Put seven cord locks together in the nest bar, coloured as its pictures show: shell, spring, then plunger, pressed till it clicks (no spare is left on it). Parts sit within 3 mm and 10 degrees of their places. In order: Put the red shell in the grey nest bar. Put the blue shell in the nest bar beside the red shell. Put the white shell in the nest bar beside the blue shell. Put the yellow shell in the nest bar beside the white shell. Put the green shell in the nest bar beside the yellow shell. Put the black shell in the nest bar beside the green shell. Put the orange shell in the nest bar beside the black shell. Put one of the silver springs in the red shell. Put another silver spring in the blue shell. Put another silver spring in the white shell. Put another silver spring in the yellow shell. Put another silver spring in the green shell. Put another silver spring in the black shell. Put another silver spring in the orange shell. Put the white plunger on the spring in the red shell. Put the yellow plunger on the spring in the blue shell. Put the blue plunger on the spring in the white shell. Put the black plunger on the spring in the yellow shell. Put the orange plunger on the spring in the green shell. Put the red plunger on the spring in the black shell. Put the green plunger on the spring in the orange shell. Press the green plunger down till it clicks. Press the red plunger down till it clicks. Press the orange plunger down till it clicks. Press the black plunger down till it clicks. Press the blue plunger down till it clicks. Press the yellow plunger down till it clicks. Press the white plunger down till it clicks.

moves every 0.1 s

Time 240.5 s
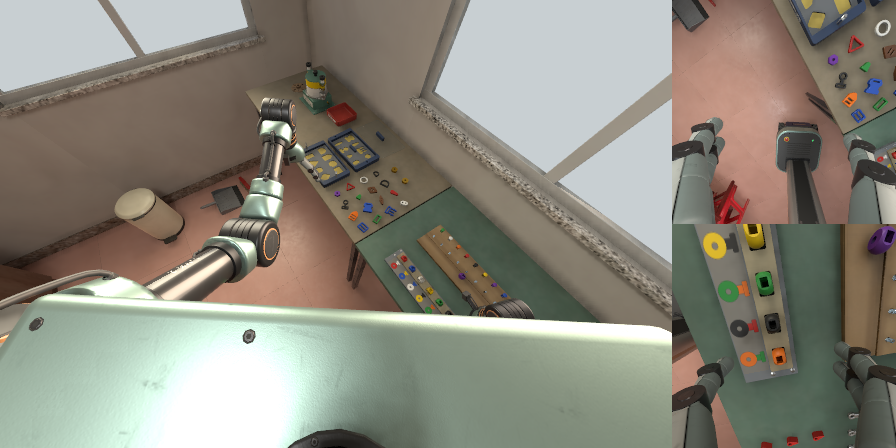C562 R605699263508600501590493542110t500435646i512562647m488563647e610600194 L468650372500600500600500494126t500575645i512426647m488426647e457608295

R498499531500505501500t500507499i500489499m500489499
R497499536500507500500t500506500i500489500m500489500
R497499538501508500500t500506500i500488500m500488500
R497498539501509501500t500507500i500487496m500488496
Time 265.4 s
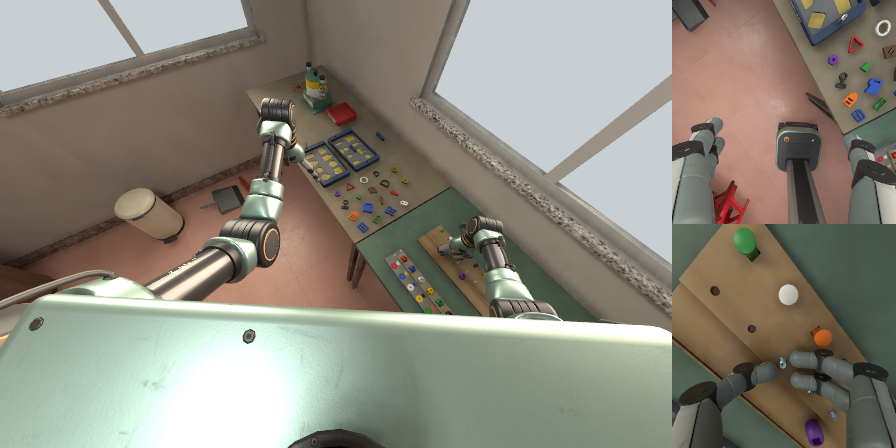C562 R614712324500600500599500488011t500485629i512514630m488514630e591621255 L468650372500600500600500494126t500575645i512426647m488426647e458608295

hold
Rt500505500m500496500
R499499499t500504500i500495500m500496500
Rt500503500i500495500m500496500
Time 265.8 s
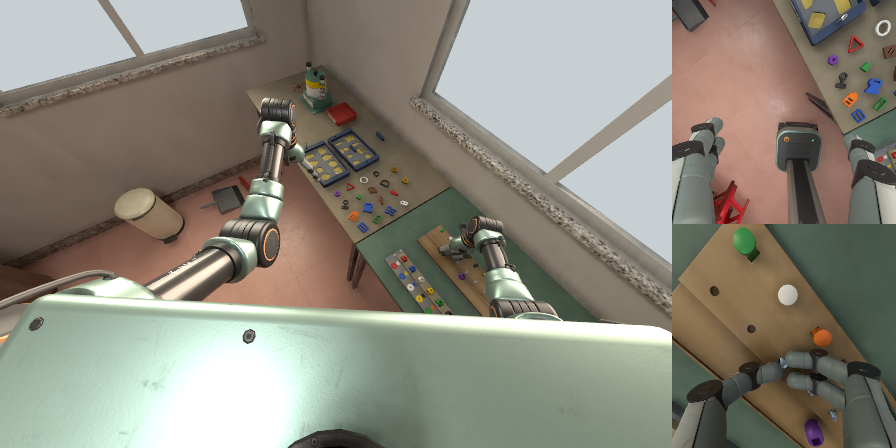C562 R614712324500600500599500488002t500490629i512509631m488509630e591621255 L468650372500600500600500494126t500575645i512426647m488426647e458608295

Rt500498500i500501500m500496500
Rt500500499i500499499m500501500
Rm500501500
Ri500499500
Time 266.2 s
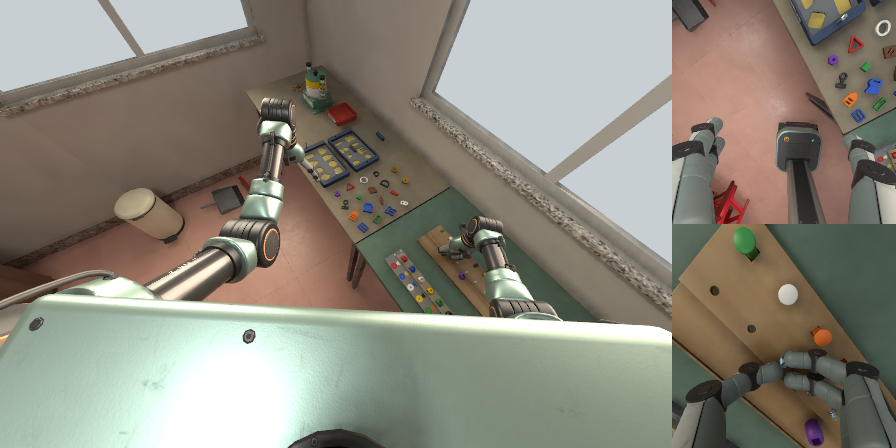C562 R614712324500600500599500488001t500490629i512508630m488508630e591621255 L468650372500600500600500494126t500575645i512426647m488426647e458608295

hold
R499498499
R499495499
R499490499
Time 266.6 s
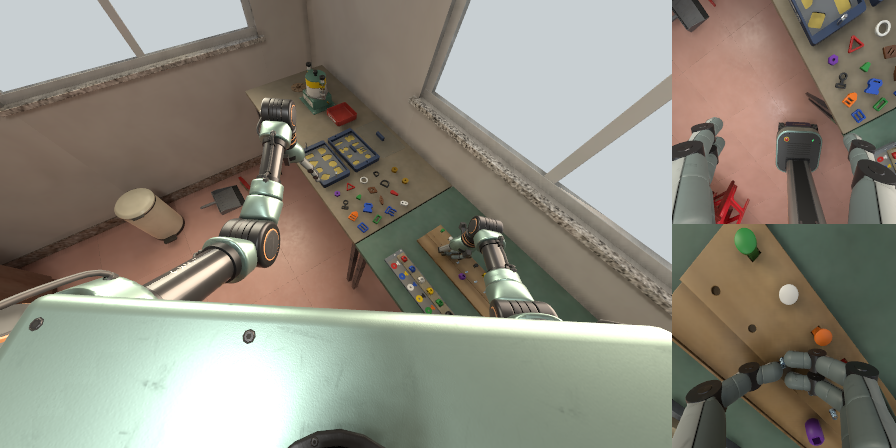C562 R614712324500600500599500488001t500490629i512508631m488508630e591621255 L468650372500600500600500494126t500575645i512426647m488426647e458608295

R499485499
R495481495
R486479487
R475483479
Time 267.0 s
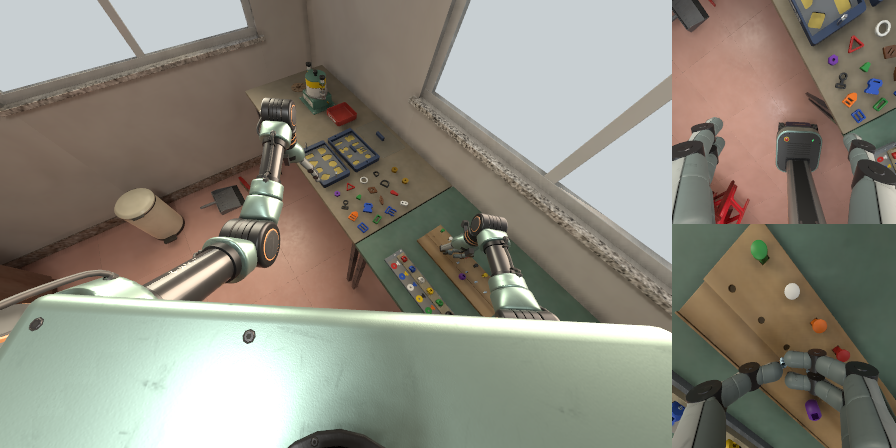C562 R612705322500600500599500488001t500490629i512508631m488508630e593622248 L468650372500600500600500494126t500575645i512426647m488426647e457608294

R463491470
R457497465
R454499464
R458499467
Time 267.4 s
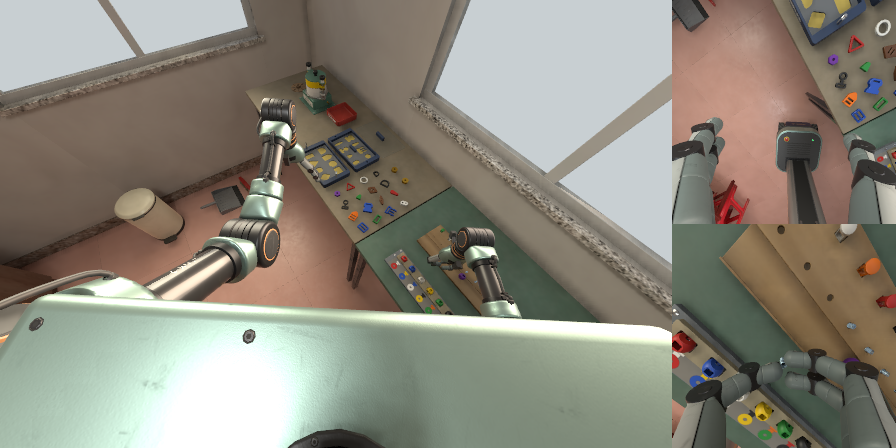C562 R596703310500600500599500488001t500490629i512508631m488508630e587626232 L468650372500600500600500494126t500575645i512426647m488426647e458608295

R462500470
R470501475
R478503482
R486503489
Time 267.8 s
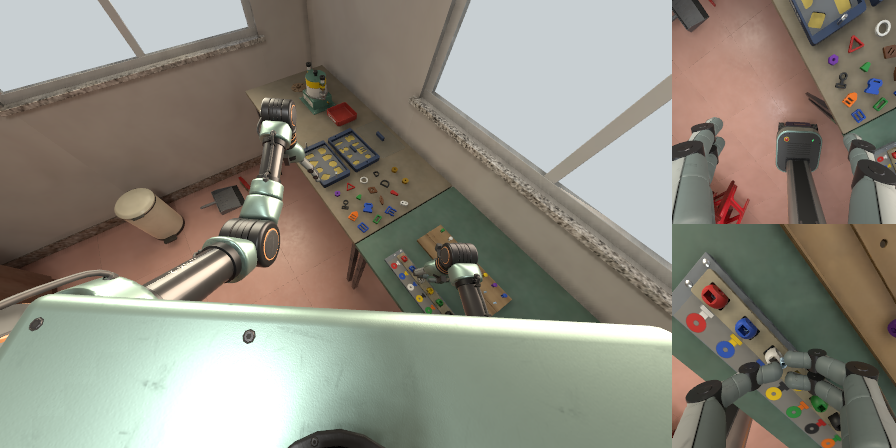C562 R583704300500600500599500488001t500490629i512508631m488508630e578628222 L468650372500600500600500494126t500575645i512426647m488426647e458608295

R492503494
hold
R499500498
hold
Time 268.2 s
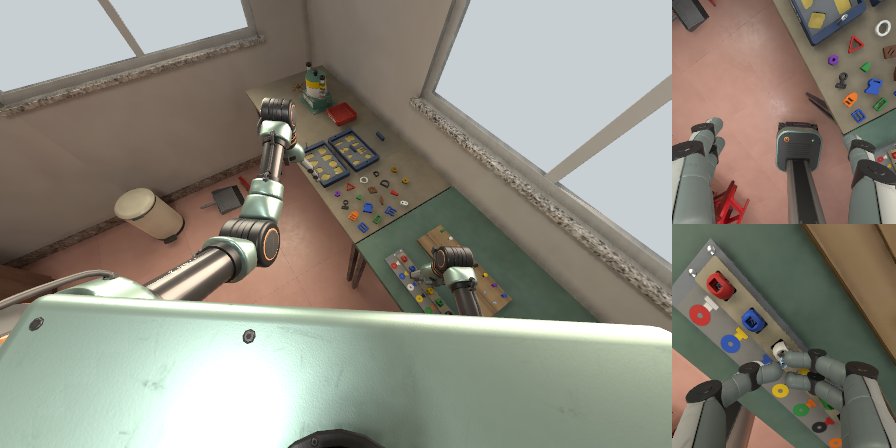C562 R581705298500600500599500488001t500490629i512508631m488508630e576628221 L468650372500600500600500494126t500575645i512426647m488426647e458608295

hold
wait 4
R500502499
R499504499
R499505499
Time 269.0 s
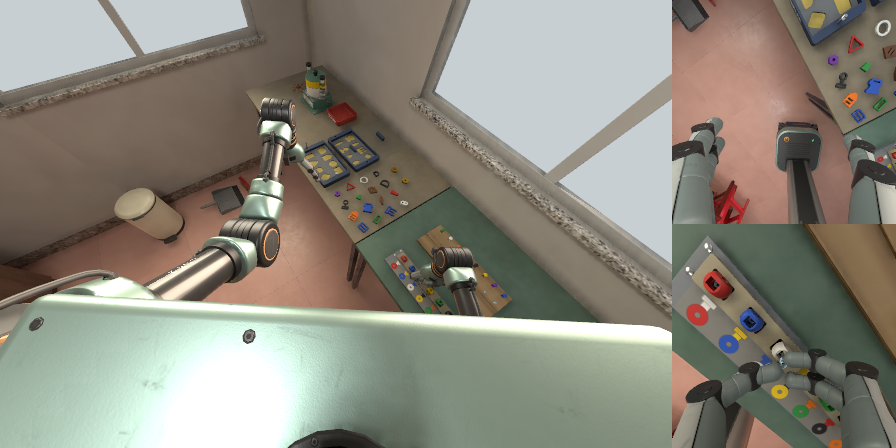C562 R581706298500600500599500488001t500490629i512508631m488508630e576628221 L468650372500600500600500494126t500575645i512426647m488426647e458608295

R499505500
hold
R500501499
R500500499
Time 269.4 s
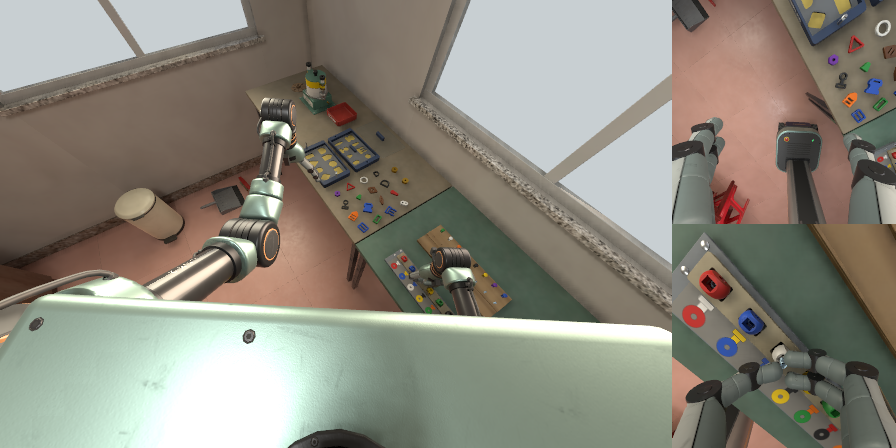C562 R581707298500600500599500488001t500490629i512508631m488508630e575628221 L468650372500600500600500494126t500575645i512426647m488426647e458608295

hold
hold
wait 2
Rt500499500i500501500m500501500
Rt500497500i500503500m500503500
